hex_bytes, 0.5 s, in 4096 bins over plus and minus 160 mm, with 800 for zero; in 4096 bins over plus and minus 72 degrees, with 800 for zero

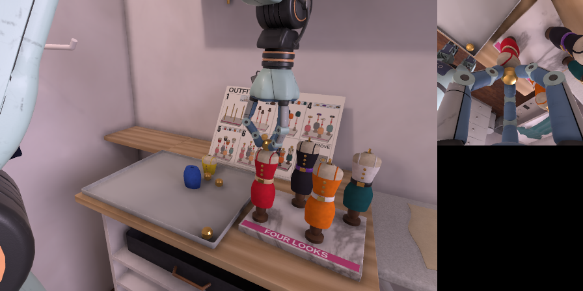R 111 173 486, -1 100 -1, 97 0 -23, 18, tips 0 -18 146, 15 7 145, -14 8 146. Base. Camera 385, 1 36 93, 100 -3 0

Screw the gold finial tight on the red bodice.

8007FF8068007FF8B7F9E8008008007F280F800800800800800800800
